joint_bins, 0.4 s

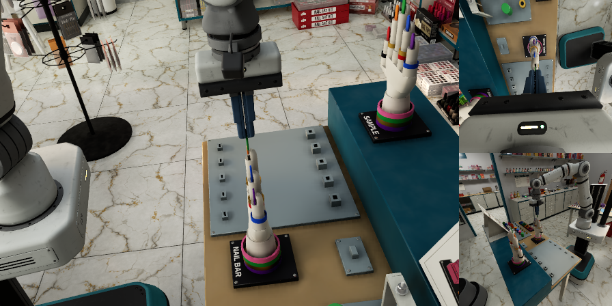R joints 29 17 88 0 74 69, 519 -251 286, 1 0 -100, -99 14 -1, 1. Torso joints 421. Camera 430 -781 649, 9 79 -60, 97 -20 -12

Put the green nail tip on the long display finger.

128 130 134 128 120 128 0 128
